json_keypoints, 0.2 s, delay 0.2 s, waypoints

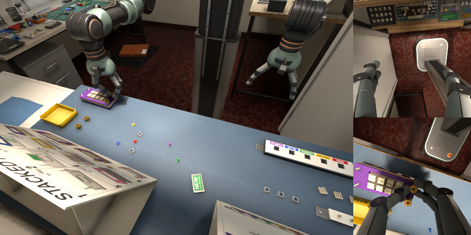R 381 -279 48, 0 0 -100, -38 92 0, 6, tips 0 -12 145, 12 11 146, -12 11 147. L 173 264 62, -1 -1 -100, -13 -99 1, 126, tips 0 75 145, 12 -74 147, -12 -74 147. Base. Camera 757 152 471, -61 -27 -75, -37 93 -3
{"right": {"points": [380.4, -278.8, 167.7, 385.7, -290.6, 47.7, 375.9, -266.8, 47.7], "thumb": [0.0, -11.5, 144.8], "index": [11.5, 11.5, 145.8], "middle": [-11.5, 11.2, 146.8]}, "left": {"points": [173.6, 264.4, 182.1, 163.2, 191.1, 62.7, 182.3, 336.0, 61.5], "thumb": [0.0, 75.2, 145.4], "index": [11.5, -74.1, 146.5], "middle": [-11.5, -74.1, 146.5]}, "base": [0.0, 0.0, 0.000]}

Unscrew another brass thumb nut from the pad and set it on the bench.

{"right": {"points": [383.3, -278.2, 168.1, 391.8, -283.1, 48.1, 374.9, -272.3, 48.2], "thumb": [0.0, 0.8, 138.9], "index": [11.5, 2.3, 141.9], "middle": [-11.5, 0.1, 142.5]}, "left": {"points": [173.4, 263.7, 182.3, 162.9, 190.6, 62.8, 182.1, 335.4, 61.7]}, "base": [0.4, 0.0, 0.000]}
